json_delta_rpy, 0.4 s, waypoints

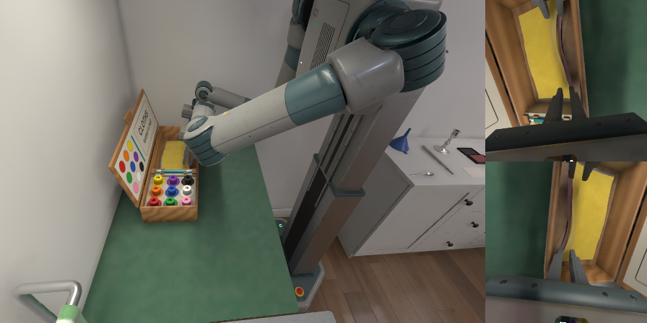R 485 -338 843, 26 1 -96, 96 0 26, 16. L 485 -163 843, 26 0 -97, -97 0 -26, 16. Camera 429 639 1546, -17 -74 -65, -98 13 12

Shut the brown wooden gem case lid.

{"right": {"position": {"x": -33.5, "y": 4.5, "z": 72.6}, "rotation": {"roll": 0.1, "pitch": -1.6, "yaw": 0.0}}, "left": {"position": {"x": -13.1, "y": 5.7, "z": 88.9}, "rotation": {"roll": -0.8, "pitch": -1.7, "yaw": 3.4}}}
